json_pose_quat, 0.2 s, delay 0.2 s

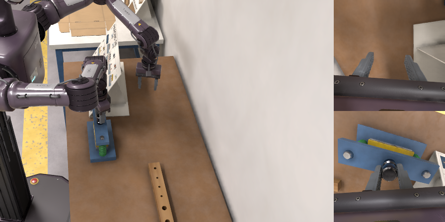R 362 42 158, 0 0 -100, -60 80 0, 29. L 537 284 153, 0 -1 -100, -100 0 0, 62. Base. Camera 639 -1131 1401, 0 71 -70, 99 8 8
{"right": {"position": [0.362, 0.042, 0.158], "rotation": [0.002, -0.317, 0.948, -0.002], "gripper": 0.029}, "left": {"position": [0.537, 0.284, 0.153], "rotation": [0.001, 0.707, -0.707, 0.003], "gripper": 0.062}, "base": [0.000, 0.000, 0.000]}

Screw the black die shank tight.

{"right": {"position": [0.362, 0.043, 0.158], "rotation": [0.002, -0.570, 0.822, -0.001], "gripper": 0.041}, "left": {"position": [0.538, 0.284, 0.152]}}
